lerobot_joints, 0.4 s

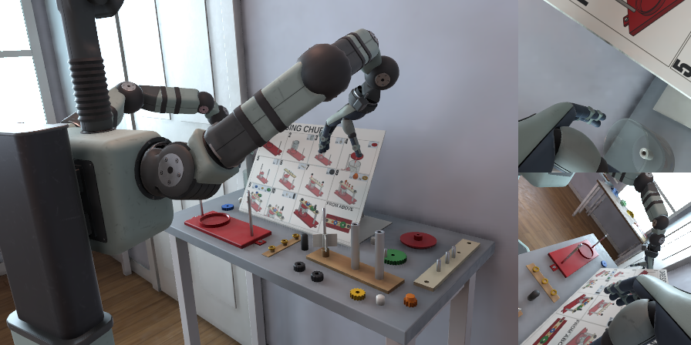R joints 161 55 25 83 71 -67 -144, 420 -376 238, 0 0 -100, 20 98 0, 81, tips 13 -10 103, 18 89 104, 3 90 105, -11 90 102. L joints 114 9 55 64 38 -12 -48, 665 36 117, 2 -1 -100, -91 42 -3, 81, tips 13 11 103, 20 -89 104, 5 -89 105, -8 -34 55. Torso joints 680. Base. Camera -477 -715 469, 81 51 -27, 52 -85 -7
{"right_j1.pos": 161.2, "right_j2.pos": 54.5, "right_j3.pos": 24.6, "right_j4.pos": 83.0, "right_j5.pos": 70.8, "right_j6.pos": -66.7, "right_j7.pos": -143.7, "right_grip.pos": 100, "right_thumb_x.pos": 12.5, "right_thumb_y.pos": -10.4, "right_thumb_z.pos": 103.3, "right_index_x.pos": 17.7, "right_index_y.pos": 89.0, "right_index_z.pos": 104.3, "right_middle_x.pos": 3.3, "right_middle_y.pos": 89.6, "right_middle_z.pos": 105.3, "right_ring_x.pos": -10.5, "right_ring_y.pos": 89.9, "right_ring_z.pos": 102.2, "left_j1.pos": 114.5, "left_j2.pos": 9.3, "left_j3.pos": 55.1, "left_j4.pos": 64.4, "left_j5.pos": 38.3, "left_j6.pos": -11.9, "left_j7.pos": -47.6, "left_grip.pos": 100, "left_thumb_x.pos": 12.6, "left_thumb_y.pos": 10.6, "left_thumb_z.pos": 103.2, "left_index_x.pos": 19.8, "left_index_y.pos": -88.9, "left_index_z.pos": 104.3, "left_middle_x.pos": 5.3, "left_middle_y.pos": -89.5, "left_middle_z.pos": 105.3, "left_ring_x.pos": -8.3, "left_ring_y.pos": -33.9, "left_ring_z.pos": 55.3, "t1.pos": 680.0, "forward.pos": 0.0, "left.pos": 0.0, "turn_left.pos": 0.0}

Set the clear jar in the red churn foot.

{"right_j1.pos": 161.3, "right_j2.pos": 53.4, "right_j3.pos": 22.3, "right_j4.pos": 82.2, "right_j5.pos": 70.3, "right_j6.pos": -68.2, "right_j7.pos": -146.1, "right_grip.pos": 100, "right_thumb_x.pos": 12.5, "right_thumb_y.pos": -10.3, "right_thumb_z.pos": 103.3, "right_index_x.pos": 17.8, "right_index_y.pos": 89.0, "right_index_z.pos": 104.3, "right_middle_x.pos": 3.3, "right_middle_y.pos": 89.6, "right_middle_z.pos": 105.3, "right_ring_x.pos": -10.6, "right_ring_y.pos": 89.9, "right_ring_z.pos": 102.2, "left_j1.pos": 114.0, "left_j2.pos": 9.2, "left_j3.pos": 55.0, "left_j4.pos": 64.2, "left_j5.pos": 37.9, "left_j6.pos": -11.5, "left_j7.pos": -47.6, "left_grip.pos": 100, "left_thumb_x.pos": 12.6, "left_thumb_y.pos": 10.3, "left_thumb_z.pos": 103.3, "left_index_x.pos": 19.9, "left_index_y.pos": -89.0, "left_index_z.pos": 104.3, "left_middle_x.pos": 5.4, "left_middle_y.pos": -89.5, "left_middle_z.pos": 105.3, "left_ring_x.pos": -8.3, "left_ring_y.pos": -33.9, "left_ring_z.pos": 55.2, "t1.pos": 680.1, "forward.pos": -0.1, "left.pos": -0.1, "turn_left.pos": 0.0}
